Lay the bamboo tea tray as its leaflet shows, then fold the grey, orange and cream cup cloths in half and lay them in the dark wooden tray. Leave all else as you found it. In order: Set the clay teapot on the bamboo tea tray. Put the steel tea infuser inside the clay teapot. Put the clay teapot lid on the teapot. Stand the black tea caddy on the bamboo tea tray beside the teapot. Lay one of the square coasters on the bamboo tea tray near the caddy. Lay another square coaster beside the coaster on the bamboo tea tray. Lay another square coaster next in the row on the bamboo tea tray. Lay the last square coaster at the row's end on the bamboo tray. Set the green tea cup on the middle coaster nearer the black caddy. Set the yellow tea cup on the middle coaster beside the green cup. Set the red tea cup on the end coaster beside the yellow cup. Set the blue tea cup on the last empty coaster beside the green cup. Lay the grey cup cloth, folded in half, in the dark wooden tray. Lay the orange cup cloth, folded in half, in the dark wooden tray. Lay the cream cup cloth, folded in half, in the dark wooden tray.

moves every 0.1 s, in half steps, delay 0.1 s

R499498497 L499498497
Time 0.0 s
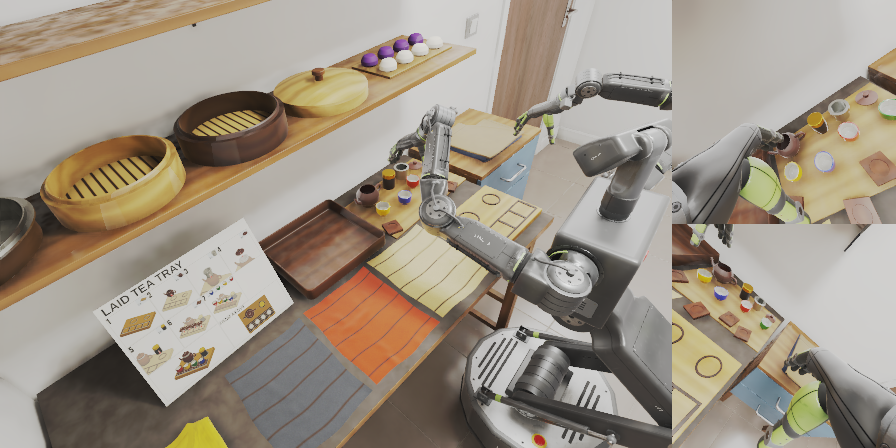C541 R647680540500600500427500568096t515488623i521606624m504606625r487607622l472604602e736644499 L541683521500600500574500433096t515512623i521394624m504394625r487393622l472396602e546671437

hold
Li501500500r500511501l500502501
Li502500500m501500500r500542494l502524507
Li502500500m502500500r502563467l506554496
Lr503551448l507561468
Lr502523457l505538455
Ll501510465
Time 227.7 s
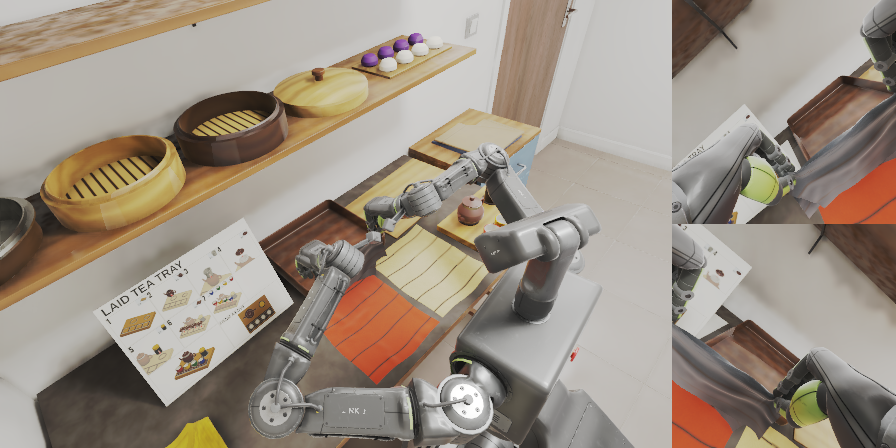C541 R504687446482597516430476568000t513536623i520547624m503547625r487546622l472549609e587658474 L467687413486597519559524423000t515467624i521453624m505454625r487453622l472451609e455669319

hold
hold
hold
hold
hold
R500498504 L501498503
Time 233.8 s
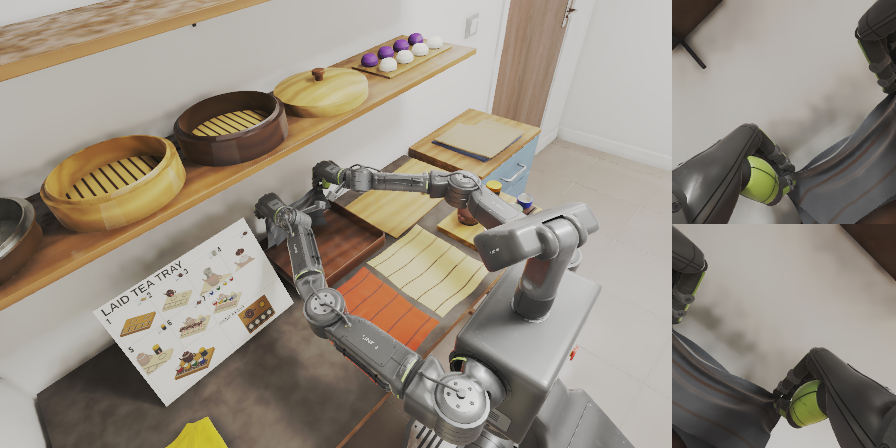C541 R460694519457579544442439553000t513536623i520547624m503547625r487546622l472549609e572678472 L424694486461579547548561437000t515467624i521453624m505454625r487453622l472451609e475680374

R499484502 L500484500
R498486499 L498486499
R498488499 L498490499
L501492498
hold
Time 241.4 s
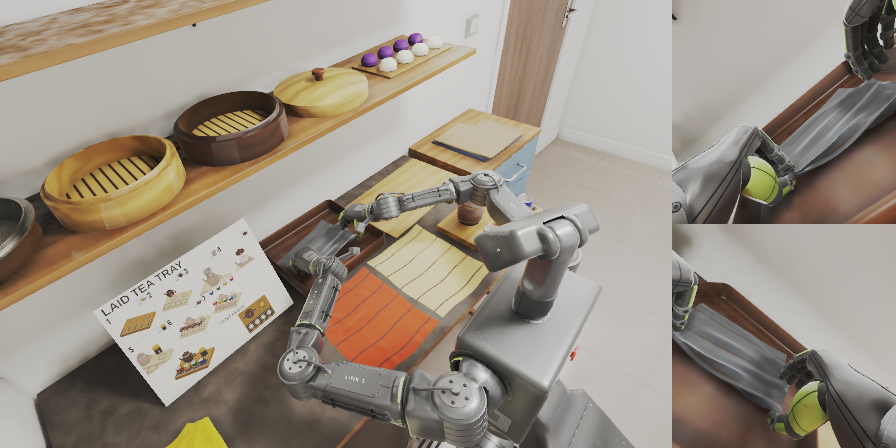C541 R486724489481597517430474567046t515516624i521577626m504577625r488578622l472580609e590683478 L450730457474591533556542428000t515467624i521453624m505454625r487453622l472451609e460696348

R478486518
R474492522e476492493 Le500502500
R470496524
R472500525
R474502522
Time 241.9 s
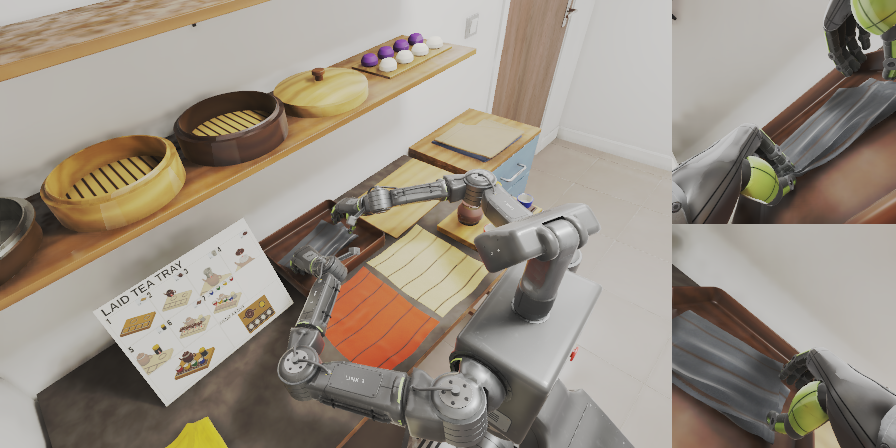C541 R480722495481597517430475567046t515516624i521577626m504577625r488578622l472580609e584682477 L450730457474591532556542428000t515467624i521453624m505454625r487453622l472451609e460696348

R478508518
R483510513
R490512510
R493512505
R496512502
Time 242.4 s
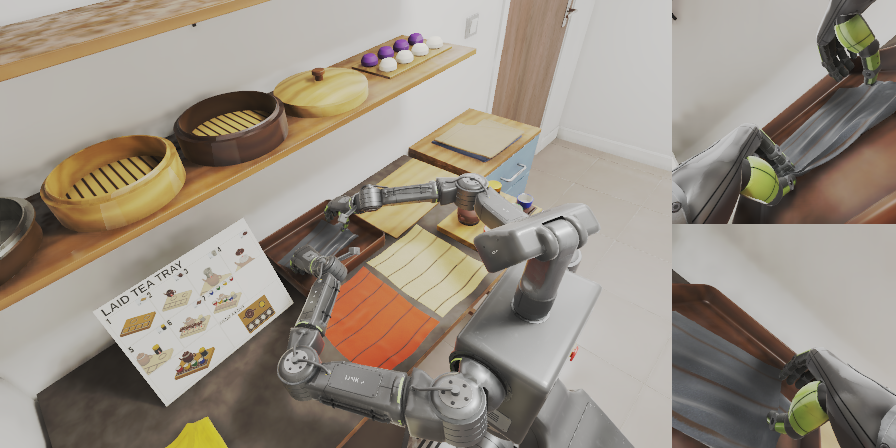C541 R474725500481597517430475567046t515516624i521577626m504577625r488578622l472580609e579684475 L450730457474591533556542428000t515467624i521453624m505454625r487453622l472451609e460696348

R500508500
R500504500
R501500498
hold
hold
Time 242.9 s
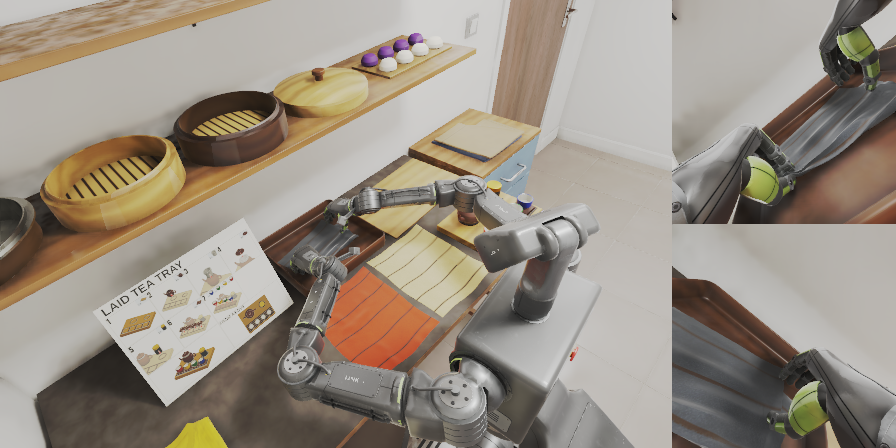C541 R474727501481597517430475567046t515516624i521577626m504577625r488578622l472580609e578685475 L450730457474591533556542428000t515467624i521453624m505454625r487453622l472451609e460696348

hold
R506500494
R511504493
R511506493
R510508494
R506506497
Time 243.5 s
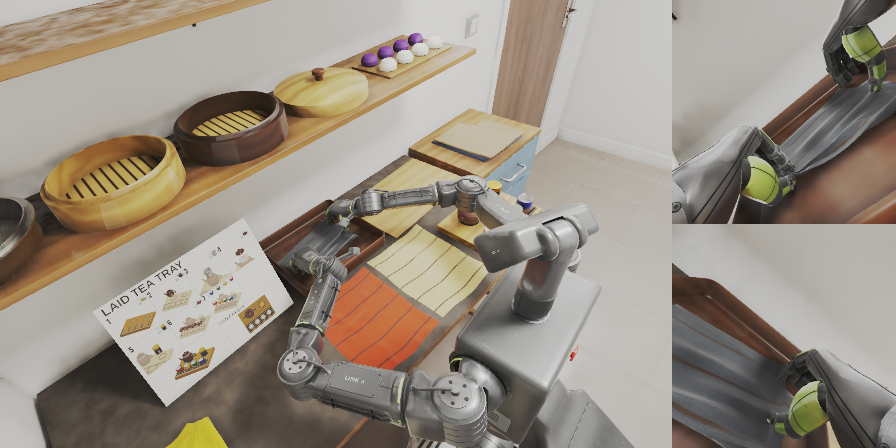C541 R475729500481597517430475567046t515516624i521577626m504577625r488578622l472580609e579686475 L450730457474591533556542428000t515467624i521453624m505454625r487453622l472451609e460696348

R504504498
hold
R501500498
R501500498
R501500498
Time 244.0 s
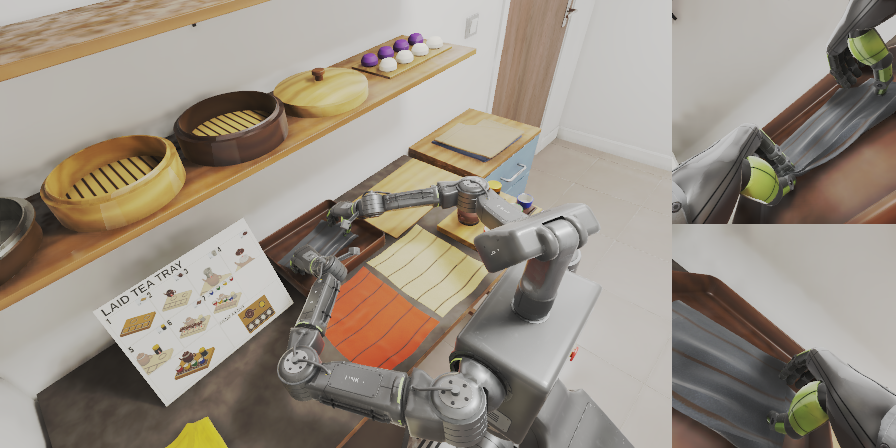C541 R476730499481597517430475567046t515516624i521577626m504577625r488578622l472580609e580687476 L450730457474591533556542428000t515467624i521453624m505454625r487453622l472451609e460696348

R502500497
R503500495
R506502494
R508502493
R509502492
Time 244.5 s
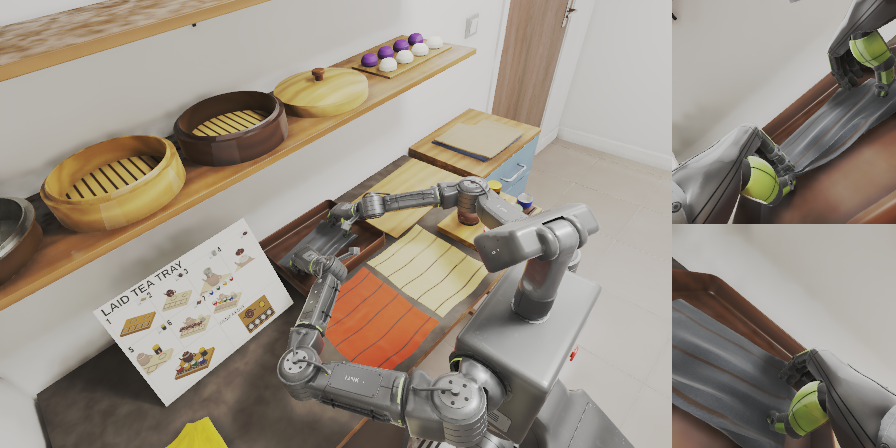C541 R476731499481597517430474567046t515516624i521577626m504577625r488578622l472580609e581687476 L450730457474591533556542428000t515467624i521453624m505454625r487453622l472451609e460696348

R509502492
R509500492
R510500490t500497500
R510502490t500496500
R510502490
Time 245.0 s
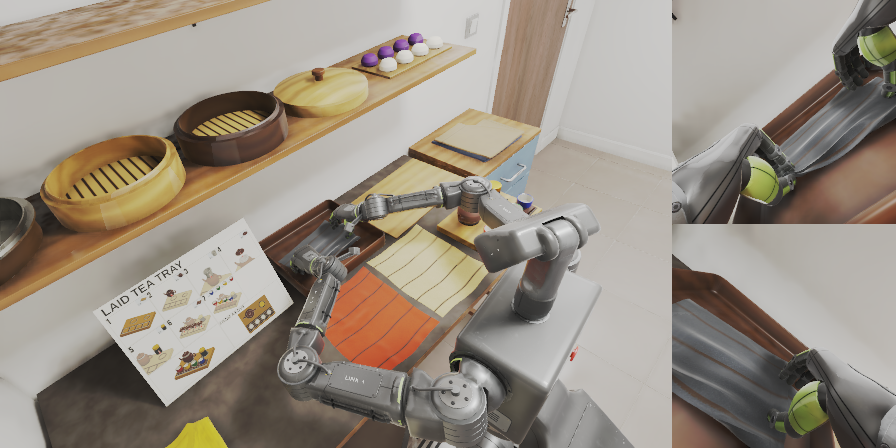C541 R479731497481597517430474567044t515518624i521577626m504577625r488578622l472580609e583687476 L450730457474591533556542428000t515467624i521453624m505454625r487453622l472451609e460696348

R509500492t500495501
R509500492
R509502492t499495501
R507502492
R506502494t499495500
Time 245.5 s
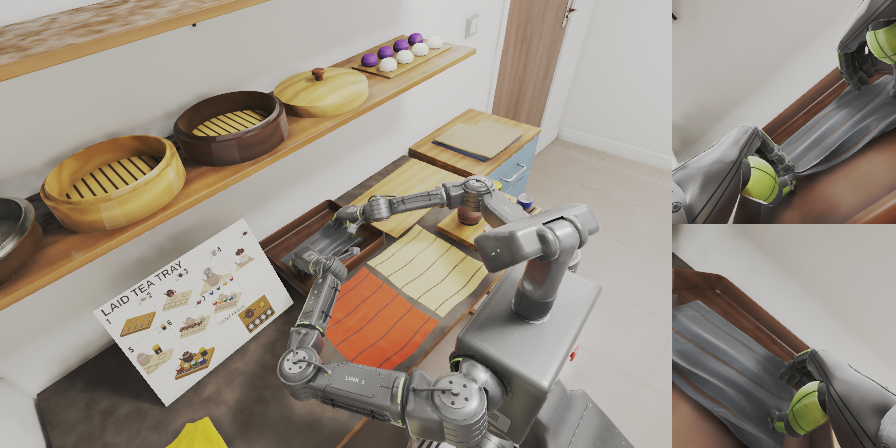C541 R481731495481597517430474567045t515517625i521577626m504577625r488578622l472580609e585687477 L450730457474591533556542428000t515467624i521453624m505454625r487453622l472451609e460696348

hold
Rt500495500
Rt500495500
R501496498
R500494500
R497490501
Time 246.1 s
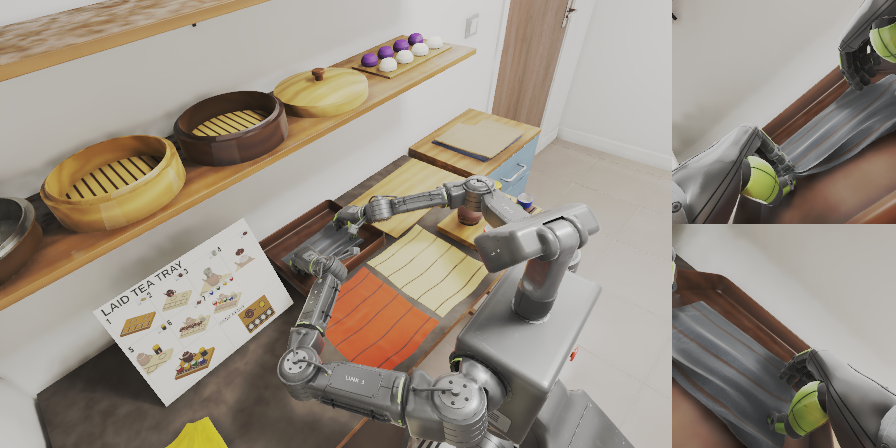C541 R481731494481597517430475567047t515515624i521577626m504577625r488578622l472580609e585687477 L450730457474591533556542428000t515467624i521453624m505454625r487453622l472451609e460696348

R495482504
R493478512t500502500
R486482520t500503500
R479488525t500504500
R476494530
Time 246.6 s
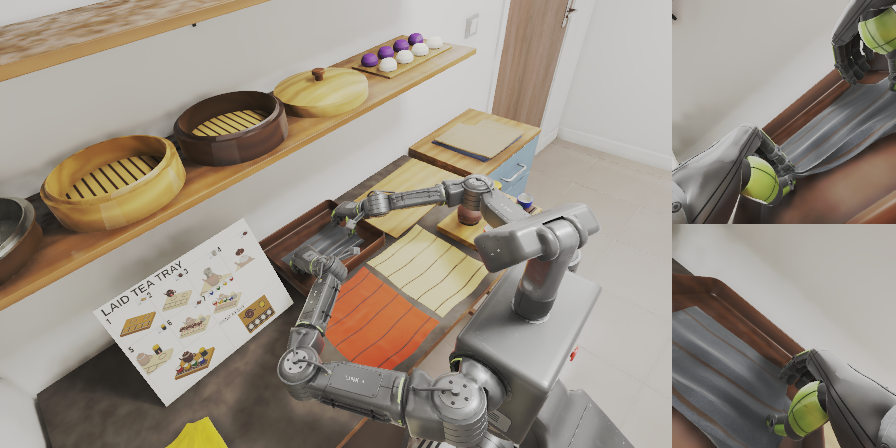C541 R479728497481597517430475567049t515513625i521577626m504577625r488578622l472580609e584686477 L450730457474591533556542428000t515467624i521453624m505454625r487453622l472451609e460696348

R474498534502500501500
R478504531
R482508524
R488510516
R492510509
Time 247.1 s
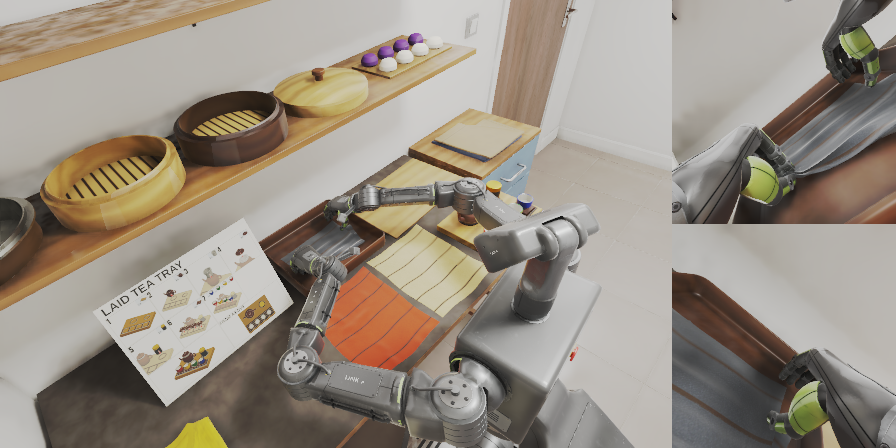C541 R473729506481597517430475567046t515516625i521577626m504577625r488578622l472580609e577687474 L450730457474591532556542428000t515467624i521453624m505454625r487453622l472451609e460696348

hold
hold
hold
R503498499
R501502498
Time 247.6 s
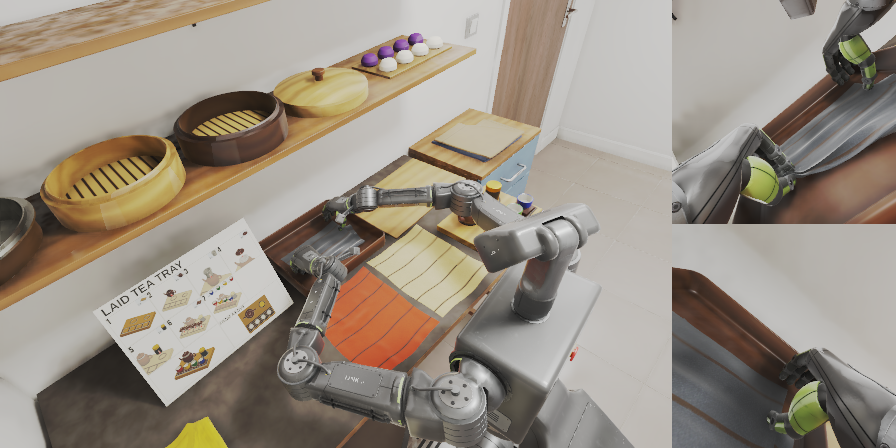C541 R472730507481597517430474567046t515516625i521577626m504577625r488578622l472580609e576688474 L450730457474591533556542428000t515467624i521453624m505454625r487453622l472451609e460696348

R501502498
R501502498
R501502498
R501504498
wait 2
Rt501499500
hold
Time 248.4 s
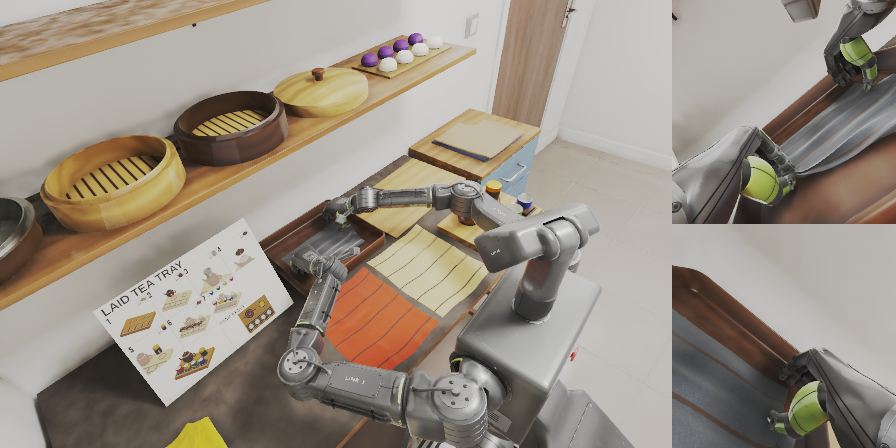C541 R472731507481597517430475567046t515516624i521577626m504577625r488578622l472580609e576688474 L450730457474591533556542428000t515467624i521453624m505454625r487453622l472451609e460696348

hold
L501496498
R498504499 L501494498
R496504500 L499492497
R491504500 L498490496
R488504500 L498488496
R488504500 L498488496
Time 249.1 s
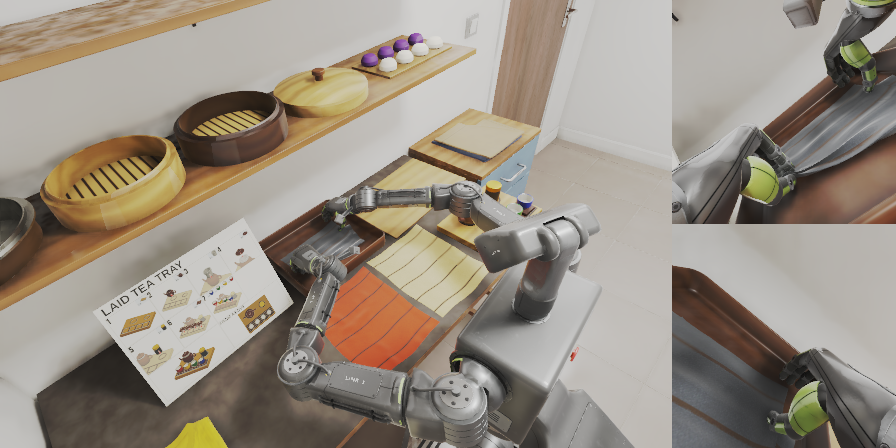C541 R471731507481597517430475567046t515516624i521577626m504577625r488578622l472580609e574688473 L449729457473591533556542428000t515467624i521453624m505454625r487453622l472451609e460695347

R488504500 L498488495
R486502501 L498488495
R486502501 L496488495
R484502500t502500501 L496490495
R484502500 L497492494
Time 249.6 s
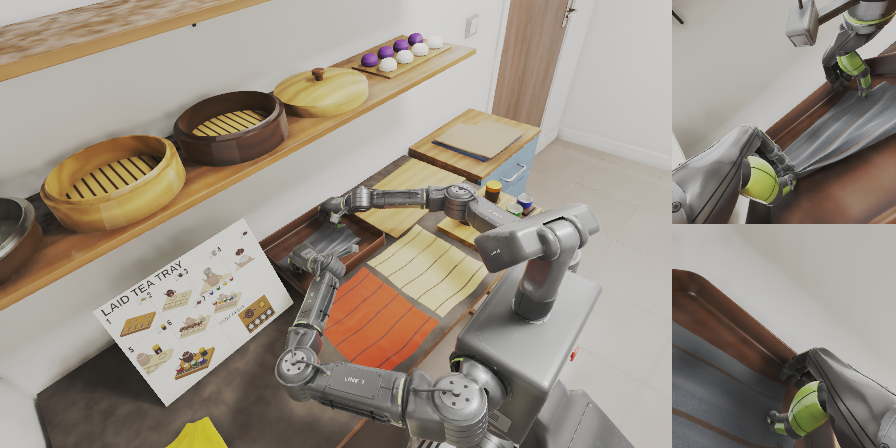C541 R467731508481597517430475567046t515516624i521577626m504577625r488578622l472580609e570689471 L449726456474591533556542428000t515467624i521453624m505454625r487453622l472451609e459694347

R484502500
R486504501 L498498496
R488504500t501500500 L498498496
R489504499
R491504500 L500498496
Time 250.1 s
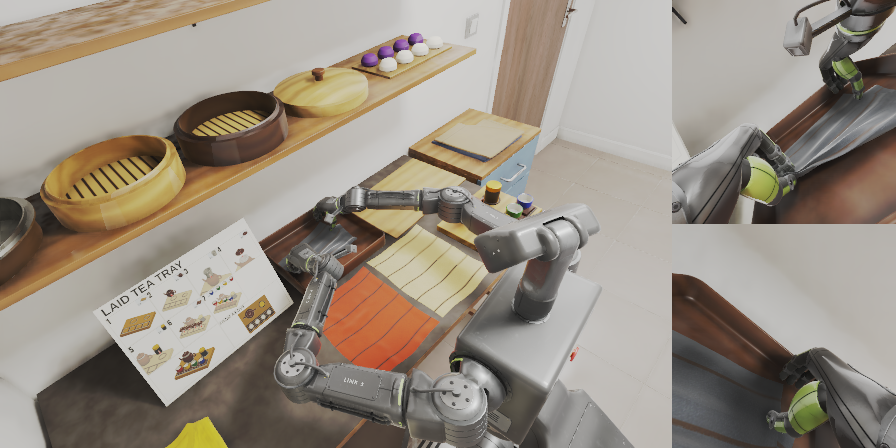C541 R463731508481597517430475567046t515516625i521577626m504577625r488578622l472580609e565689468 L448725455474591533556542428000t515467624i521453624m505454625r487453622l472451609e459694345

R494504499
R496504500t501499499
hold
hold
hold
